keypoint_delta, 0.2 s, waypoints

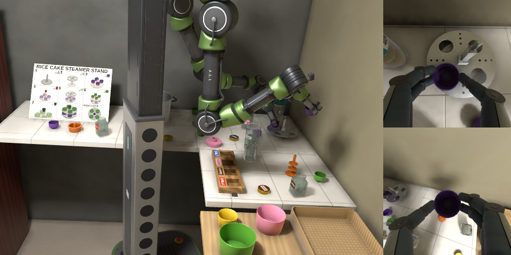R 505 463 1301, 70 65 29, 38 0 -92, 41, tips 0 -29 145, 12 29 147, -12 29 146. L 524 751 1824, 53 85 -1, -5 2 -100, 41, tips 0 29 145, 12 -30 146, -12 -29 146. Base. Camera 1708, 3 41 91, 100 -8 0

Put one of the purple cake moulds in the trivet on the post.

R500500500506500486495500514t500510497i500491498m500493499 L500507500501499514500500485t500490497i500509498m500508498 B500500500
